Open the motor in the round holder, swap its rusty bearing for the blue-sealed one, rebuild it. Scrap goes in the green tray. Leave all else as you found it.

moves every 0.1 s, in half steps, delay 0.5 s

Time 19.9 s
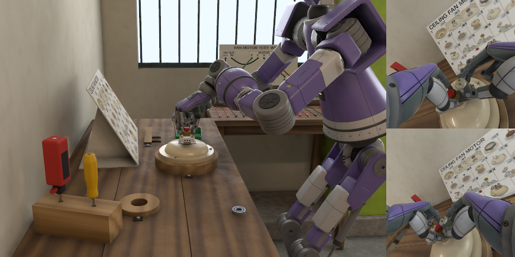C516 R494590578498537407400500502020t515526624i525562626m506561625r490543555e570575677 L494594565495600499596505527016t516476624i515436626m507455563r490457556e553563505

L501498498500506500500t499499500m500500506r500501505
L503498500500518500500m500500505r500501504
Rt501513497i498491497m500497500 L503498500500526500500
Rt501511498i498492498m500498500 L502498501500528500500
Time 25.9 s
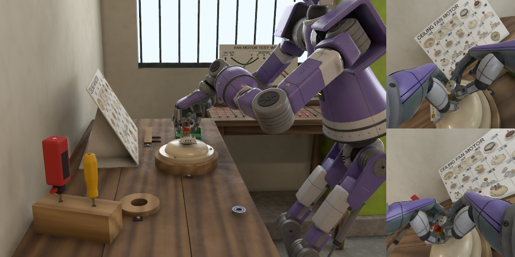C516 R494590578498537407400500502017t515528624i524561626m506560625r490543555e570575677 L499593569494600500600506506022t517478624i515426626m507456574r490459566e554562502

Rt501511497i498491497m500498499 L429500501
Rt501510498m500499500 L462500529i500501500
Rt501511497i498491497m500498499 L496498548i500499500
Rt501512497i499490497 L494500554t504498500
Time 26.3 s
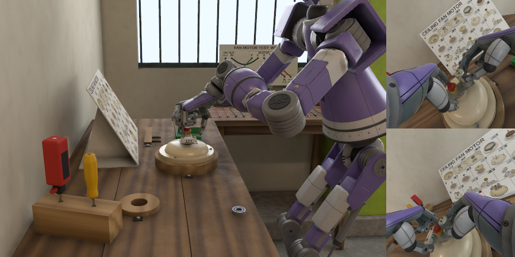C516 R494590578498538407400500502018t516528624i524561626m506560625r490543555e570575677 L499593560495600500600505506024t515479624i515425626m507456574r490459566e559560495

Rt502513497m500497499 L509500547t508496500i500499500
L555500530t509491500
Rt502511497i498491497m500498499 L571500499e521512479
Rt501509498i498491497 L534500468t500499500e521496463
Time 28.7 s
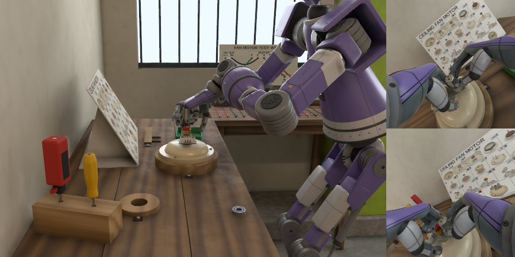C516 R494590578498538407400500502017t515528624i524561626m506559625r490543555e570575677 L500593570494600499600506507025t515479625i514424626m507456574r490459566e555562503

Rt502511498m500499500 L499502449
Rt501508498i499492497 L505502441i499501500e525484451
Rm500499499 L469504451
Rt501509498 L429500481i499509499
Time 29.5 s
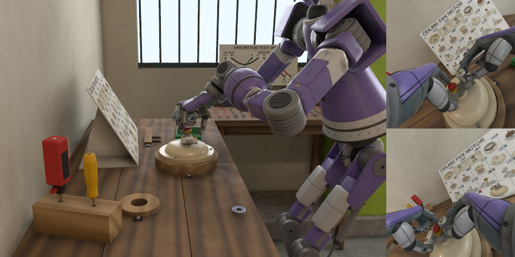C516 R494590578498538407400500502017t515528624i524561625m506560625r490543555e570575677 L497593560495600500600505506023t515480625i516428625m507456574r490459566e558559494

Ri499490497m500497499 L508496519t512494500
L533492480t509490499e516496469
Rt501510498i499491497 L534480468
Rt501508498i498492497m499499499 L517470481501500498500t499499500
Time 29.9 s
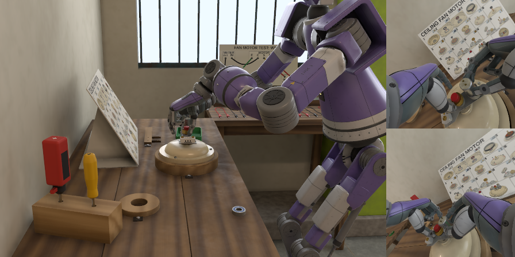C516 R494590578498538407400500503017t516529624i524561625m506560625r490543555e570575677 L490593566496600499600505506031t507488624i515428625m507456574r490459566e554560501

Rt501510497i498491497m499498499 L502464491t497501500
Rt501512497 L499472494500500497500
Rt501508498i499493498m500499500 L499482494500500497500
hold
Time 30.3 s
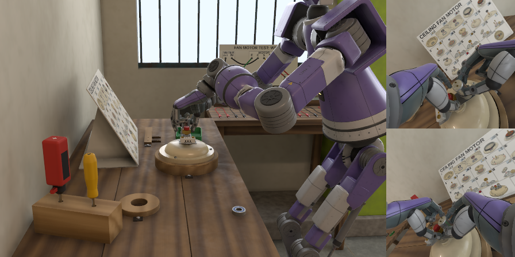C516 R494590578498537407400500502017t516528624i524561625m507560625r490543555e570575677 L494591564495600499600505506022t518479624i515427625m507456574r490459566e555559499

L500500500
hold
hold
L500500500
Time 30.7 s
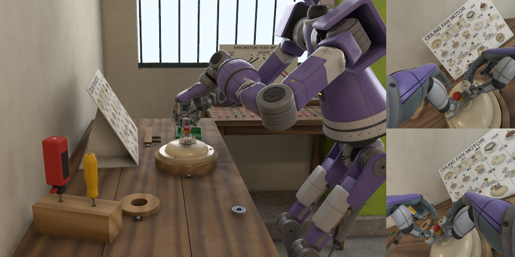C516 R494590578498537407400500502017t515528624i524561625m506560625r490543555e570575677 L495585563496600500600504506023t515479624i515427625m507456574r490459566e553557498

Li500499500
Lt499504501i499495501
Lt499513502i499484502
Lt500524501i500474500
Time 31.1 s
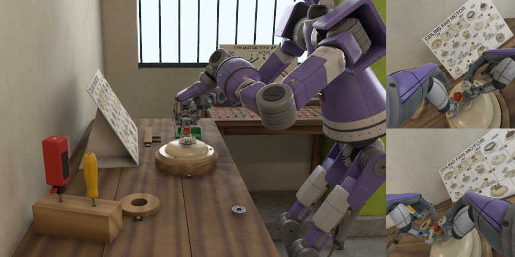C516 R494590578498537407400500502017t515528624i524561625m506560625r490543555e570575677 L495585563497600500600503506023t515480624i515427625m507456574r490459566e553557498

Lt500527498i500474497
Lt501521497
Li500492498
hold
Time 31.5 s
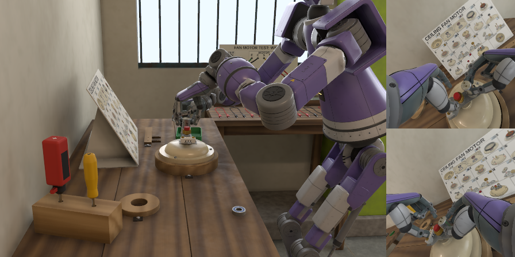C516 R494590578498537407400500502017t515528624i524561625m506560625r490543555e570575677 L495585563497600500600503506030t515484625i515421626m507456574r490459566e553557498

hold
hold
Lt499492502i500503501
Lt499486502i500508502
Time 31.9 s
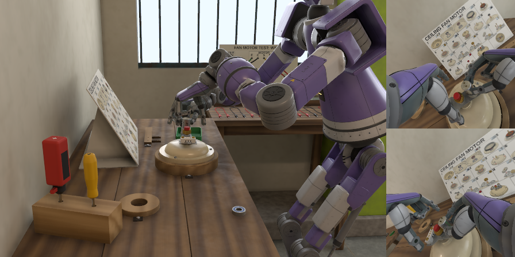C516 R494590578498537407400500502017t515528624i524561625m506560625r490543555e570575677 L495585563497600500600503506071t515511623i515395624m507456574r490459566e553557498

Lt500485500i501511502
Lt500488496i500512500
Lt500491491i500511495
Lt501488483i500511489
Li501512483
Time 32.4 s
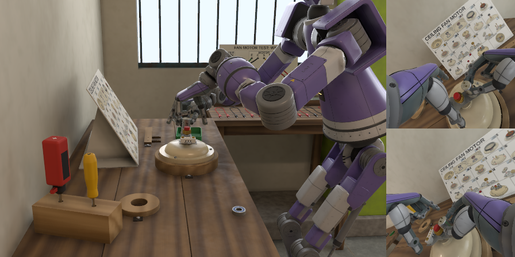C516 R494590578498537407400500502017t515528624i524561625m506560625r490543555e570575677 L495585563497600500600503506064t515506624i515397625m507456574r490459566e553557498

Lt501489490i501510487
Lt500491497i501510493
Lt500496499i500505498
Lt500497500i500504500
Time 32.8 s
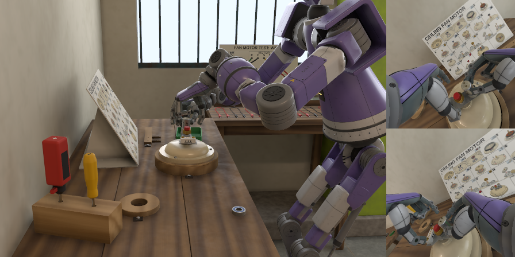C516 R494590578498537407400500502017t515528624i524561625m506560625r490543555e570575677 L495585563497600500600503506040t516490616i515414621m507456574r490459566e553557498

Li500503500
hold
Lt500499500
Lt500501499i500502499
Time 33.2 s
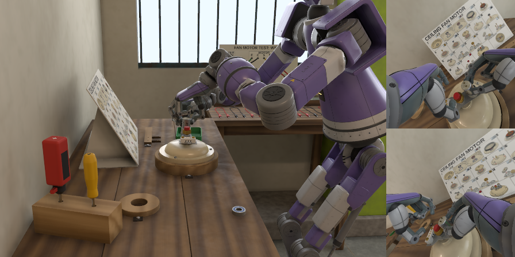C516 R494590578498537407400500502017t515528624i524561625m506560625r490543555e570575677 L495585563497600500600503506023t516479607i516426608m507456574r490459566e553557498

Lt501498499i501504498m500500498r500500499
Lt500499500i500500499m500500501r500500501
Li500499500
hold
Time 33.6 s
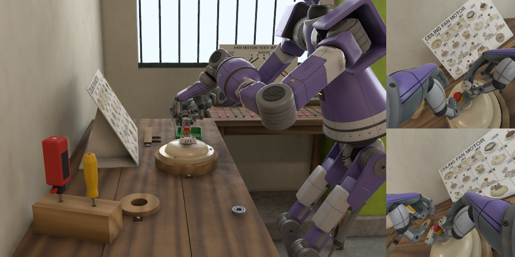C516 R494590578498537407400500502017t515528624i524561625m506560625r490543555e570575677 L495585563497600500600503506019t516477606i517430608m507456574r490459566e553557498

Li500499501
hold
hold
hold
hold
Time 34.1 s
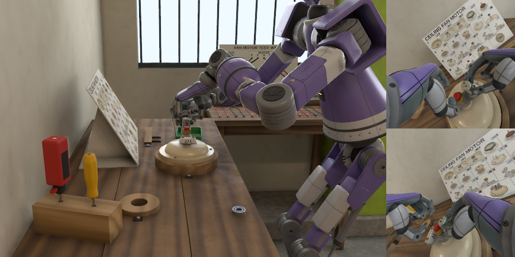C516 R494590578498537407400500502017t515528624i524561625m506560625r490543555e570575677 L495585563497600500600503506018t516476606i517430607m507456575r490459566e553557498

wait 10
L497516500
L497532500
L497534500
L500524500
L500518500
L500516500
L498510499
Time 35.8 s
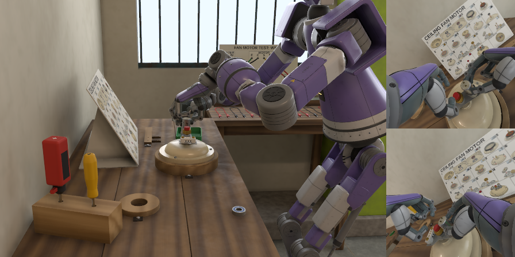C516 R494590578498537407400500502017t515528624i524561625m506560625r490543555e570575677 L495589563497600500600503506018t516476606i517430608m507456575r490459566e554558498

hold
hold
hold
Lt501495500i500505500
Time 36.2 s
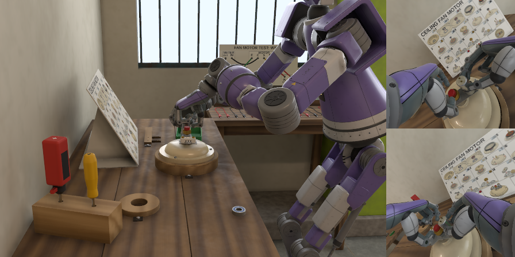C516 R494590578498537407400500502017t515528624i524561625m506560625r490543555e570575677 L494593563497600500600503506018t516476606i517430608m507456575r490459566e555560499

hold
Li501505500
Li501505500
Lt500499500i500505500
Lt500499500i500505500
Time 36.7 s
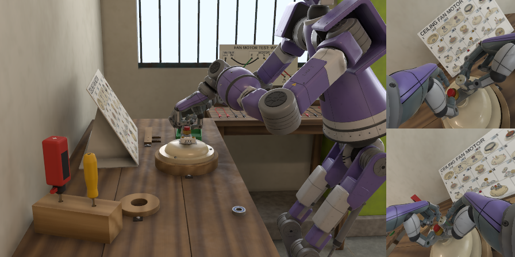C516 R494590578498537407400500502017t515528624i524561625m506560625r490543555e570575677 L494593563497600500600503506017t517475606i517431608m507456575r490459566e556560498

Lt500497500i500505500
Lt500499500i501505500
Lt500499499i500502499m500500499r500500499
Lt501496498i501503497m500500497r500500497
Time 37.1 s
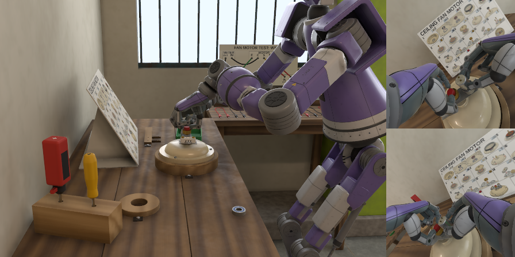C516 R494590578498537407400500502017t515528624i524561625m506560625r490543555e570575677 L494593563497600500600503506009t517471607i518438608m507456575r490459566e556560498

Lt501494497i501505496
Lm500500497r500500497
Lt500494498i501507498m500500497r500500497
Rt501510498i498491497 L500498500i501507497m500500497
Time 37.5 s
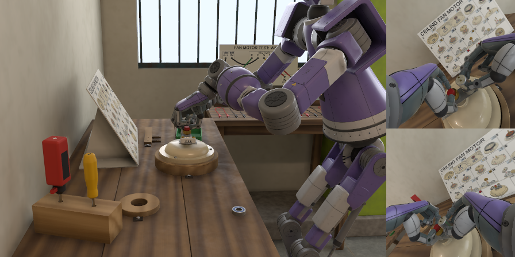C516 R494590578498537407400500502017t515528624i524561625m506560625r490543555e570575677 L494593563497600500600503506007t517471607i518441609m507456575r490459566e556560498

Lm500500497r500500497
Rt501512498i498490497m500497500 L500496500m500500497r500500497
Rt501510498i499490497m500498500 L500494500
Rt501511497m500497499 L500490500m500500497r500499497
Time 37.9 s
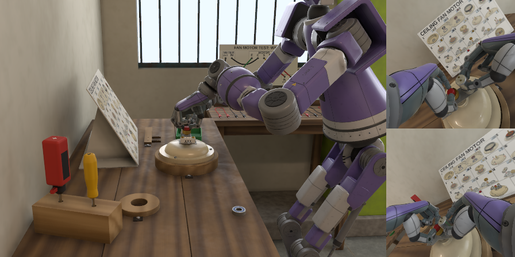C516 R494590578498537407400500502017t515528624i524561625m506560625r490543555e570575677 L494593563497600500600503506006t518469606i518440608m507456571r490459563e556560498

Rt501513496i498489496m500496498 L500486500
L500484500t500495497m500500497r500499498
Rt501511497i498491497m500498499 L500480500e491486498
Rt501509498m500499499 L500478500m500499498r500499499
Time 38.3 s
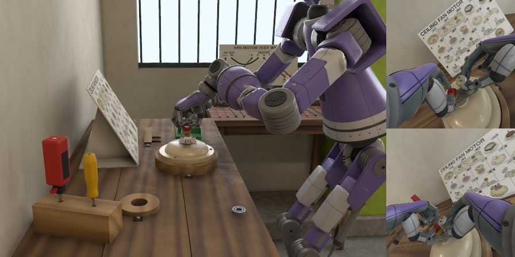C516 R494590578498537407400500502016t515528624i524561626m506559625r490543555e570575677 L494592563497600500600503506006t518468607i518440608m507456567r490459559e555560498

L500482500
Ri499492498
hold
Rt501511497i499491497m500498499
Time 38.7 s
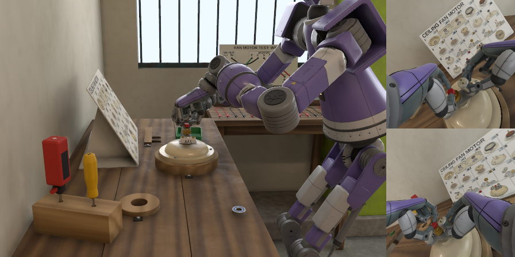C516 R494590578498537407400500502016t515528624i524560625m506559625r490543555e570575677 L494589563496600500600504506005t518468607i518440608m507456564r490458557e554558498

Rt502513497i498490497m500497500 L498500499
Ri498489496m500497499 L493510512
L480526535
L470542558
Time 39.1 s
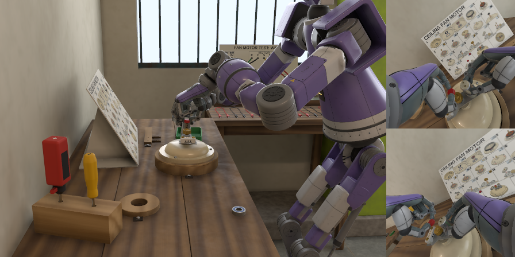C516 R494590578498537407400500502017t515528624i524561626m506559625r490543555e570575677 L495587563497600500600503506006t518468607i518440608m507455563r490457556e554557498

L462552572
L462556582
Rt502514496i499491497m500494497 L461560593502500501500e476516587
L462564605t514496499i501506497r500499500e476512597
R499502502500500500500 L499502502500498500500i501504499
